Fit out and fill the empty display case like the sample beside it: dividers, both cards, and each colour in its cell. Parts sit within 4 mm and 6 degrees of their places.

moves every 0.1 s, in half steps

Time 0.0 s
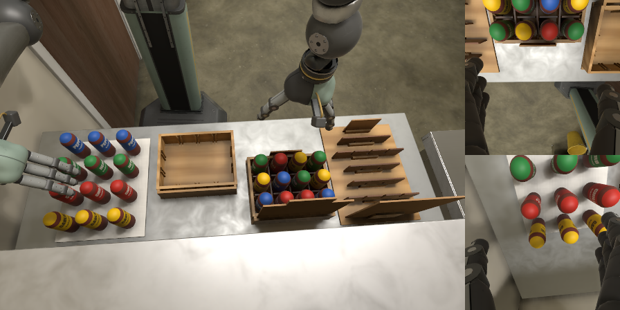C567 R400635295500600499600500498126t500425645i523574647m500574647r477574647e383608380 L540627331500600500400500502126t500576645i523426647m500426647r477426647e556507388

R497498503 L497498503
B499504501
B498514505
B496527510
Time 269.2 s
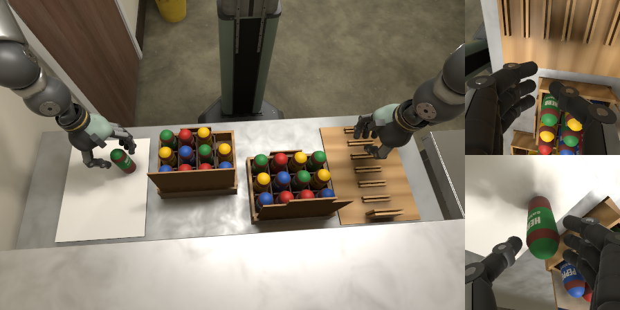C567 R428662322519598490566495575049t500466645i523532646m500533646r477532646e387552386 L590648326499599516506516401015t500517645i523485646m500485646r477485646e634541363

hold
hold
Rt500503499i500499500m500499500r500499500
R501500502t500506499i500495500m500495500r500495500
Rm500492500
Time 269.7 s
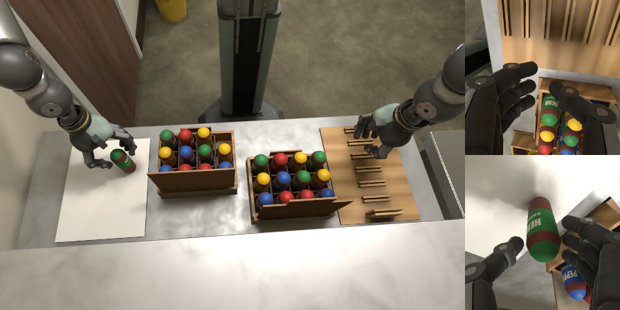C567 R428663321519598490566495575043t500469645i523529646m500530646r477529646e387552386 L590648326499599516506516401015t500517645i523485646m500485646r477485646e634541363

Rt500505500m500495500r500495500
Rt500504500i500496500m500496500r500496500
Rt500501500i500499500m500501500r500499500
Rt500505499i500498500m500497500r500499500
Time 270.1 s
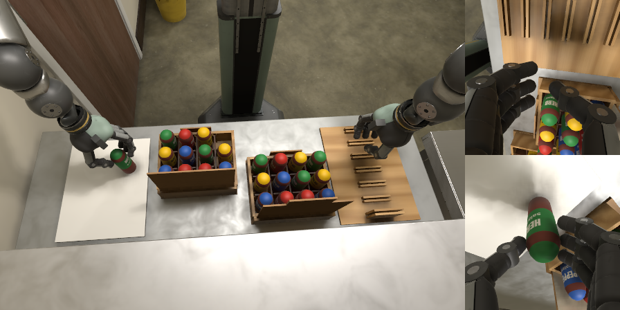C567 R428663321519598490566495575038t500472645i523526646m500528647r477525646e387552386 L590648326499599516506516401015t500517645i523485646m500485646r477485646e634541363

Rt500510497i500496499m500493499r500496499
Rt500515495i500493498m500490497r500493498
Rt500513496
Rt500513496i500494499m500486497r500494499
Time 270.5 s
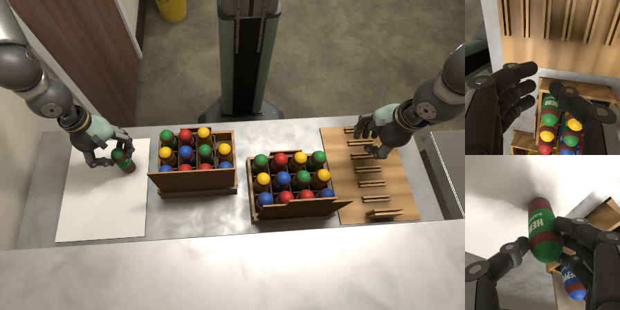C567 R428663321519598490566495575034t500477643i523520645m500530647r477519645e387552386 L590648326499599516506516401015t500517645i523485646m500485646r477485646e634541363

Rt500511497m500484497
Rm500483496
Rt500510498m500486497r500499500
Rt500508498i500499500m500489498r500501500
Rt500507498i500501500
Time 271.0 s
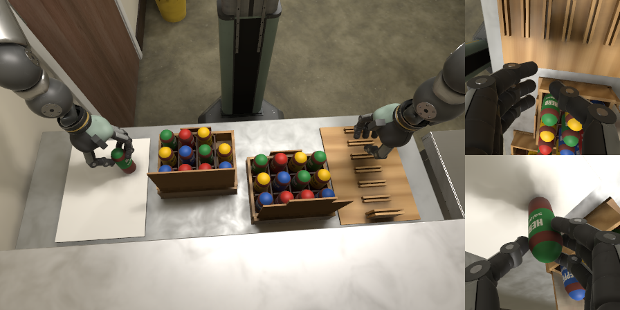C567 R428663321519598490566495575034t500477644i523518645m500529647r477518645e387552386 L590648326499599516506516401015t500517645i523485646m500485646r477485646e634540363

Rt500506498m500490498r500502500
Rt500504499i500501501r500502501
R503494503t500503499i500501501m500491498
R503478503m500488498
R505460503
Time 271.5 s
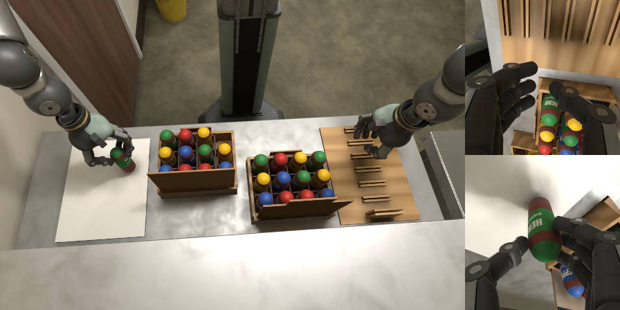C567 R428661322519598490566495575035t500476644i523520646m500528647r477521646e387552387 L590648326499599516506516401015t500517645i523485646m500485646r477485646e634541363

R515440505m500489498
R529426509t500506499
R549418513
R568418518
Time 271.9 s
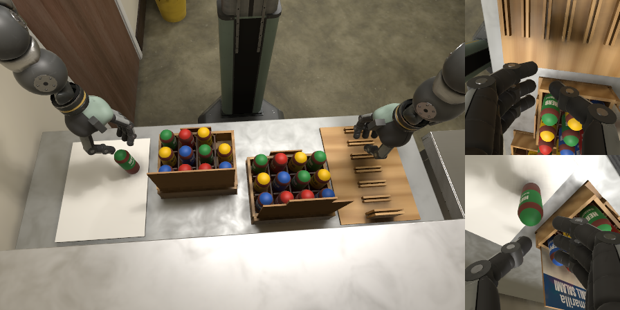C567 R436644324519598490566495575023t500479644i523520646m500519646r477521646e385548390 L590648326499599516506516401015t500517645i523485646m500485646r477485646e634540363

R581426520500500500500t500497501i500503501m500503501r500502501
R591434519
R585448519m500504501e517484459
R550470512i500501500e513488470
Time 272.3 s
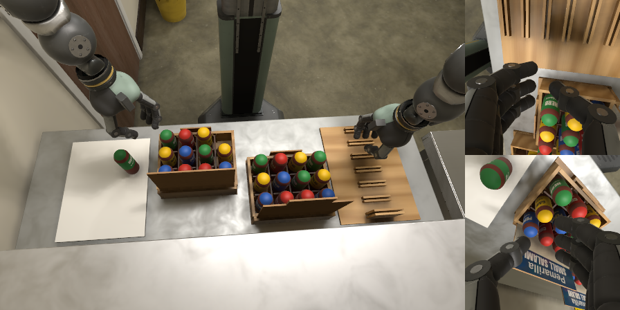C567 R453632327519598489566495575029t500476645i523523647m500523647r477522647e387545385 L590648326499599516506516401015t500517645i523485646m500485646r477485646e634541363

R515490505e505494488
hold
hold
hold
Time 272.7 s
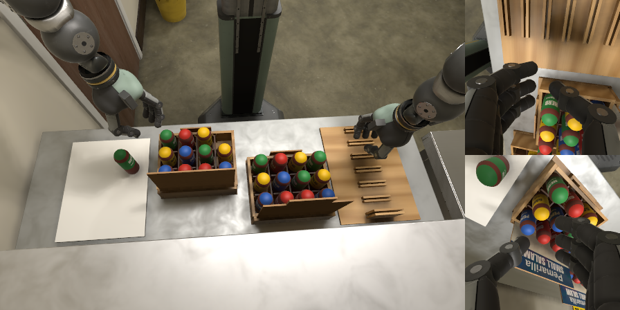C567 R454631328519598490566495575029t500476645i523523647m500523647r477522647e388544384 L590648326499599516506516401015t500517645i523485646m500485646r477485646e634541363

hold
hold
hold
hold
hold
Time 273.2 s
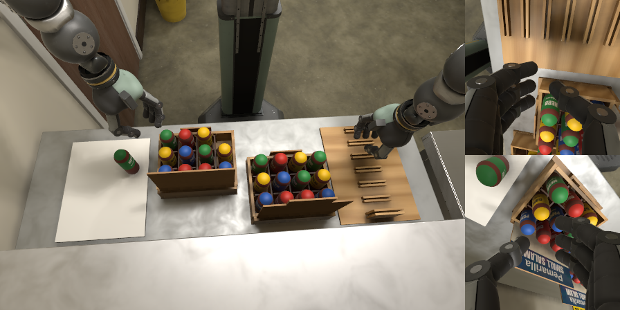C567 R454632328519598490566495575029t500476645i523523647m500523647r477522647e388544384 L590648326499599516506516401015t500517645i523485646m500485646r477485646e634541363

R498500501m500501500r500501500
R493504501t500496500i500504500m500504500r500505500
R482514497t500492500i500508500m500508500r500508500
R471522494t500491500i500508500m500508500r500508500
